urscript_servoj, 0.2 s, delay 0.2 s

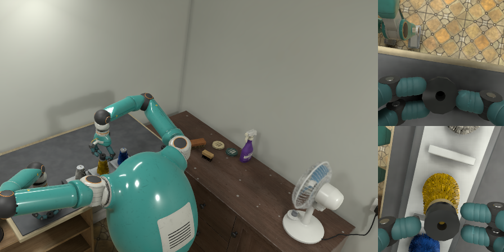R joints 122 36 -64 114 -70 96 -91, 318 32 146, 1 0 -100, 95 31 1, 35, tips 0 -27 129, 12 25 130, -12 26 130. L joints 102 113 -92 139 -71 82 139, 240 350 12, -30 -4 -95, -10 100 -1, 23, tips 0 21 129, 12 -21 130, -12 -17 129. Torso joints 431. Base. Camera -915 769 1323, 57 -61 -56, -67 -73 11
servoj([2.1323, 0.6337, -1.1153, 1.9870, -1.2244, 1.6779, -1.5911]) # right
rq_move(184) # right
set_thumb([0.000, -0.027, 0.129]) # right
set_index([0.012, 0.025, 0.130]) # right
set_middle([-0.012, 0.026, 0.130]) # right
servoj([1.7766, 1.9770, -1.6020, 2.4338, -1.2395, 1.4367, 2.4338]) # left
rq_move(209) # left
set_thumb([0.000, 0.021, 0.129]) # left
set_index([0.012, -0.021, 0.130]) # left
set_middle([-0.012, -0.017, 0.129]) # left
set_torso([0.431])
set_base([0.000, 0.000, 0.0000])

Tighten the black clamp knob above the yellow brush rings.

servoj([2.0494, 0.5883, -1.0240, 1.9829, -1.2719, 1.7714, -2.4862]) # right
rq_move(195) # right
set_thumb([0.000, -0.024, 0.129]) # right
set_index([0.012, 0.023, 0.130]) # right
set_middle([-0.012, 0.023, 0.130]) # right
servoj([1.7741, 1.9742, -1.6047, 2.4327, -1.2420, 1.4344, 2.4338]) # left
rq_move(239) # left
set_thumb([0.000, 0.017, 0.128]) # left
set_index([0.012, -0.015, 0.128]) # left
set_middle([-0.012, -0.017, 0.130]) # left
set_base([0.000, 0.000, 0.0001])
